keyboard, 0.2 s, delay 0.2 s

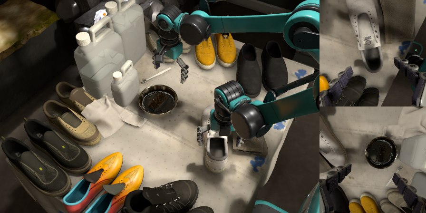R 9 849 849, 0 100 0, -77 0 63, 116. L 171 912 571, 0 100 0, 100 0 -7, 116. Camera 1033, -3 78 63, 100 4 0

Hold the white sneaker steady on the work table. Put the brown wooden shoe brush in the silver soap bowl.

L> r13
